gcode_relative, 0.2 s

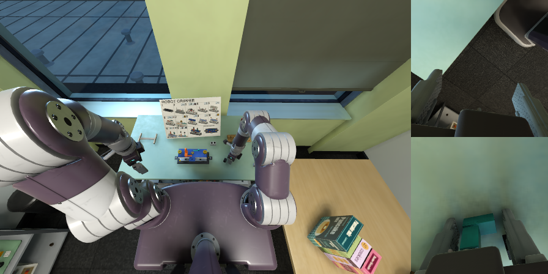R 396 -187 13, -1 1 -100, -80 60 1, 58. L 243 286 348, 0 0 -100, -87 -49 0, 94. Base. Head 0 58. Camera 11 0 915, 53 0 -85, 0 -100 0

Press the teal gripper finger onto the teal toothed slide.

T1 G91 G1 X-0.2 Y0.2 Z-1.0 A0.0 B-0.4 C0.0 S18.3
